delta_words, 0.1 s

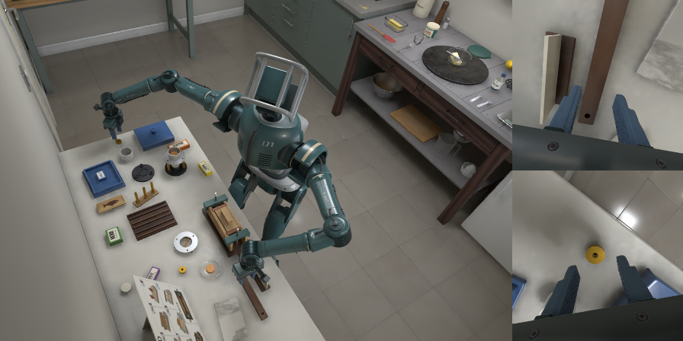R -574 1384 1357, 0 100 1, 19 -1 98, 47. L 83 1380 622, 0 100 -1, -87 -1 -50, 41. Base. Camera 1449, 7 76 64, 100 -9 0

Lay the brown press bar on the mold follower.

R right 0 L down 4 away 1 tipaway 0 B500500500
